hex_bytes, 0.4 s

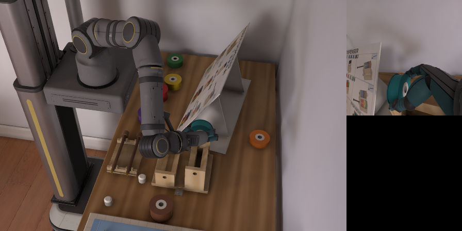R 84 884 831, 16 54 83, 98 0 -19, 63, tips 12 3 104, 18 78 106, 4 78 105. Base. Camera 1024, 0 70 71, 100 0 0

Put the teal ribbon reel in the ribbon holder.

63A8089297FD8507FA6908168C47BB7F77737EE7F77BE7FC800800800
